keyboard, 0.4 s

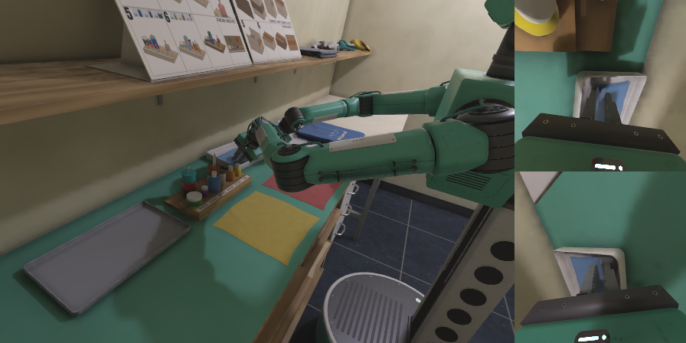R 103 516 1207, -44 83 33, 66 55 -51, 16. L -34 515 1032, -44 83 34, -66 -56 51, 15. Base. Camera 546, 5 48 88, 99 -10 0

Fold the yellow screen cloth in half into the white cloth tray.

R> d3 r8 s2 L> d4 r7 s3
